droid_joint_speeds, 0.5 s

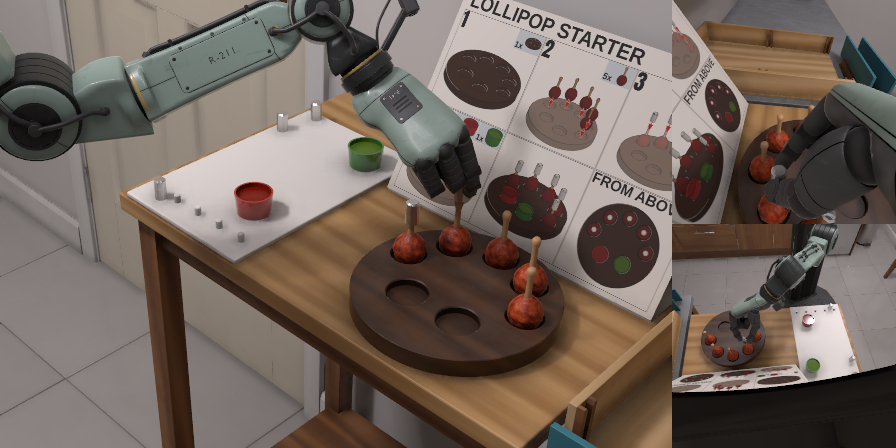R joints 52 36 75 -29 -77 81, 479 -647 964, 38 -27 -88, -59 -81 0, 2, tips 20 42 149, 21 74 150, 8 53 81, -13 50 71. Torso joints 660. Camera -548 -942 1602, 76 34 -56, 42 -91 2

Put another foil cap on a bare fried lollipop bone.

[0.00, -0.02, -0.06, -0.01, 0.08, 0.04, 1.00, 0.000, 0.000, 0.000, 0.000, 0.000, 0.000, 0.000, 0.000, 0.000, 0.000, 0.000, 0.000, 0.000]
